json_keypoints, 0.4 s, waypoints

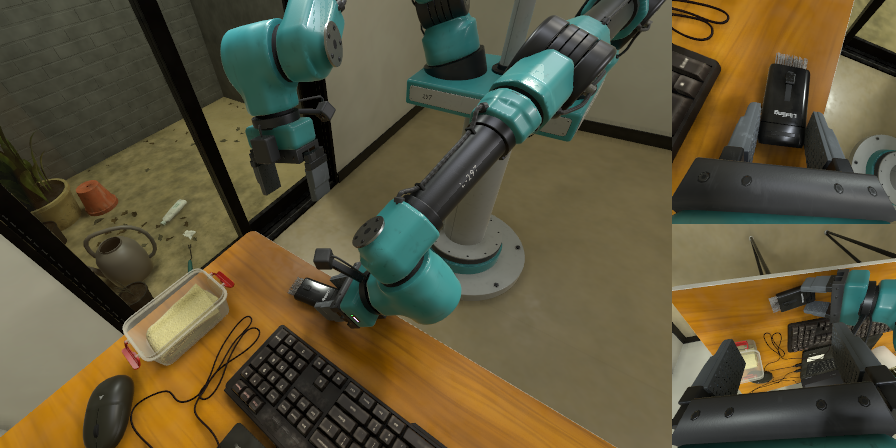R 807 -65 193, 17 24 -96, -17 96 21, 94. L 858 37 23, 17 -75 -64, -98 -22 0, 48. Camera 1069 278 526, -50 -50 -71, -62 77 -10
{"right": {"points": [786.8, -93.5, 307.5, 816.6, -119.8, 180.7, 797.3, -10.0, 204.7]}, "left": {"points": [838.0, 127.0, 100.2, 824.7, 30.1, 22.8, 891.2, 44.9, 22.8]}}

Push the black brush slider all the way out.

{"right": {"points": [786.9, -93.3, 307.4, 816.6, -119.5, 180.7, 797.3, -9.8, 204.6]}, "left": {"points": [838.0, 126.8, 100.3, 815.9, 28.0, 22.9, 899.9, 46.7, 22.9]}}
